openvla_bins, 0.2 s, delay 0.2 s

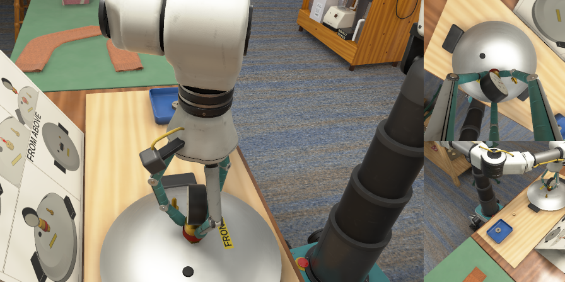R -24 117 527, -8 78 62, -37 -60 71, 23, tips 0 -18 198, 16 9 199, -16 8 199. Camera 1380, 8 -78 -62

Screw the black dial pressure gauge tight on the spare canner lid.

128 128 129 122 189 176 13 128 129 127 127 127 127 129 127 127
